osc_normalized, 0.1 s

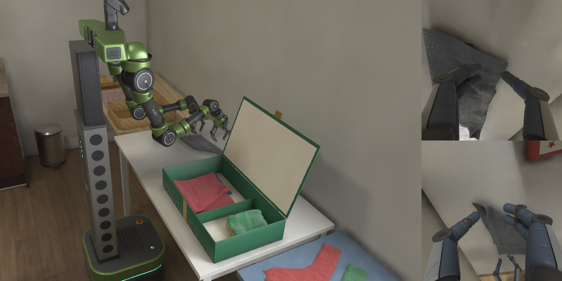R 615 -99 137, 0 0 -100, -99 11 0, 40, tips 0 -29 146, 12 28 147, -12 28 147. L 613 203 48, 0 0 -100, 96 29 0, 34, tips 0 26 145, 12 -25 146, -12 -25 146. Base. Camera -389 -1829 1185, 42 77 -47, 89 -46 5

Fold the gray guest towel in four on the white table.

[0.047, 0.016, -0.050, 0.000, -0.001, 0.021, 0.36, 0.000, 0.000, 0.000, 0.000, 0.000, 0.000, 0.000, 0.000, 0.000, 0.000, 0.001, -0.009, 0.000, 0.000, 0.000, 0.47, 0.000, 0.000, 0.000, 0.000, 0.000, 0.000, 0.000, 0.000, 0.000, 0.000, 0.000, 0.000]
